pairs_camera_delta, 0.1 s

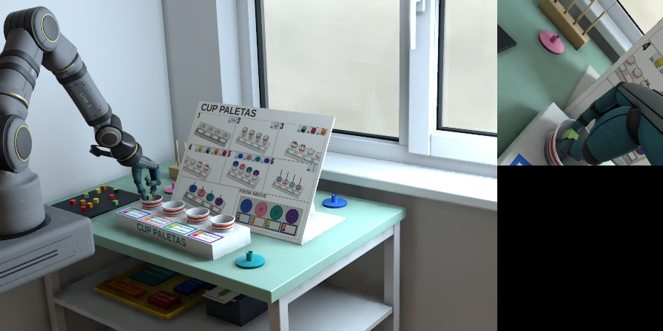R -251 70 1784, 6 96 29, 68 -25 69, 4, tips 12 28 105, 13 52 105, 5 37 59. Base. Camera 640, -6 -96 -29

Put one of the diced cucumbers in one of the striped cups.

position x=+0 y=+0 z=+0 grip=+4 thumb thumb_x=+0 thumb_y=-3 thumb_z=+0 index index_x=+0 index_y=+3 index_z=+0 middle middle_x=+0 middle_y=+0 middle_z=+0 | base forward=+0 left=+0 turn_left=+0.0
